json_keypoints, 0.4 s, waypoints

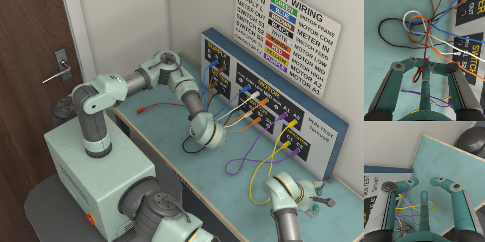R 486 -371 200, 64 -6 -77, -76 6 -64, 29, tips 0 -23 146, 20 12 146, -20 11 146. L 482 52 102, 49 38 -78, 62 48 62, 3, tips 0 6 142, 11 -2 144, -11 -2 144. Base. Camera -261 -752 1411, 40 54 -75, 78 -62 -3
{"right": {"points": [409.1, -364.7, 291.7, 504.8, -373.0, 215.7, 467.1, -369.9, 184.0], "thumb": [0.0, -22.6, 146.2], "index": [19.7, 11.5, 146.5], "middle": [-19.5, 11.4, 146.1]}, "left": {"points": [423.4, 5.8, 196.1, 489.3, 57.5, 109.3, 475.1, 46.4, 95.0], "thumb": [0.0, 6.1, 141.5], "index": [10.9, -2.2, 144.2], "middle": [-11.0, -2.2, 144.2]}, "base": [0.0, 0.0, 0.000]}

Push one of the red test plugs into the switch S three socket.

{"right": {"points": [409.2, -364.4, 291.7, 504.9, -372.7, 215.7, 467.3, -369.6, 184.0], "thumb": [0.0, -22.8, 146.3], "index": [19.7, 11.6, 146.4], "middle": [-18.9, 11.2, 146.2]}, "left": {"points": [460.6, -3.9, 164.7, 565.5, 7.5, 103.5, 536.6, 4.1, 69.6], "thumb": [0.0, -1.8, 137.6], "index": [-28.1, 8.8, 109.2], "middle": [28.0, 8.8, 108.2]}, "base": [0.1, 0.0, 0.000]}
